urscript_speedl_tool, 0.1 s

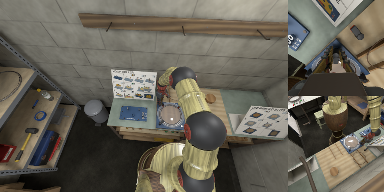R 160 1009 504, 5 98 -18, 72 9 69, 20. Base. Camera 1810, 0 87 50, 100 0 0

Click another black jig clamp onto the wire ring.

speedl(in_tool([0.003, -0.001, 0.052, 0.00, 0.00, 0.00]), a=5)
rq_move(234)
set_base([0.000, 0.000, 0.00])
